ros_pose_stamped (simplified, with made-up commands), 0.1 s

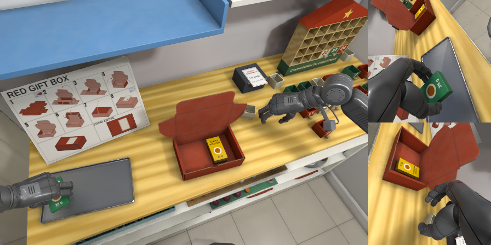R 506 -279 163, 15 -8 -98, 46 89 0, 44, tips 15 17 124, 24 76 125, 6 76 125, -10 40 66, -22 39 59. L 505 469 115, 21 4 -98, -14 99 1, 50, tips 16 -14 124, 24 -79 125, 7 -78 126, -10 -43 56, -22 -42 51. Base. Camera 202 181 795, 52 -21 -83, -35 -94 2
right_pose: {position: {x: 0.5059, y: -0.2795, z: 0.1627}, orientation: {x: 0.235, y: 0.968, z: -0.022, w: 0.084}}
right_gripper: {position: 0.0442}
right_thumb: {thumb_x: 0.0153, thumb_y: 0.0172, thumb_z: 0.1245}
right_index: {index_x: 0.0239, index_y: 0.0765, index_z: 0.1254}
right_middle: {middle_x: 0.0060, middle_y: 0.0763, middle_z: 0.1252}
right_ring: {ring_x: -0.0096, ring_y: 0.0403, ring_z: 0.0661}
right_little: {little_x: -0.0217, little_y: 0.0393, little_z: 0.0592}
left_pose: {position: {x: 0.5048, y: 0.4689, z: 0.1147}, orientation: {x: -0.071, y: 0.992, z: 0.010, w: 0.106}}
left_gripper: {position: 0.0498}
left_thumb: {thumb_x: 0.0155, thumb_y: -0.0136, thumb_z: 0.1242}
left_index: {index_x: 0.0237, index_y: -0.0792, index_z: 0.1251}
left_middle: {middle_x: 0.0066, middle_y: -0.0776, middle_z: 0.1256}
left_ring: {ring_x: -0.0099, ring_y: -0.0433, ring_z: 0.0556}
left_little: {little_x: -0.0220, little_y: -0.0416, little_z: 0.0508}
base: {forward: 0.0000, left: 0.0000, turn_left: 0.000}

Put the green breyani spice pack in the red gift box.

right_pose: {position: {x: 0.5074, y: -0.2775, z: 0.1625}, orientation: {x: 0.234, y: 0.968, z: -0.022, w: 0.084}}
right_thumb: {thumb_x: 0.0151, thumb_y: 0.0169, thumb_z: 0.1245}
right_index: {index_x: 0.0240, index_y: 0.0765, index_z: 0.1253}
right_middle: {middle_x: 0.0059, middle_y: 0.0757, middle_z: 0.1251}
right_ring: {ring_x: -0.0097, ring_y: 0.0404, ring_z: 0.0654}
right_little: {little_x: -0.0215, little_y: 0.0393, little_z: 0.0592}
left_pose: {position: {x: 0.5060, y: 0.4699, z: 0.1133}, orientation: {x: -0.071, y: 0.992, z: 0.010, w: 0.105}}
left_gripper: {position: 0.0347}
left_thumb: {thumb_x: 0.0157, thumb_y: -0.0226, thumb_z: 0.1233}
left_index: {index_x: 0.0236, index_y: -0.0744, index_z: 0.1251}
left_middle: {middle_x: 0.0065, middle_y: -0.0724, middle_z: 0.1246}
left_ring: {ring_x: -0.0100, ring_y: -0.0436, ring_z: 0.0554}
left_little: {little_x: -0.0216, little_y: -0.0416, little_z: 0.0508}
base: {forward: 0.0019, left: -0.0249, turn_left: 0.036}
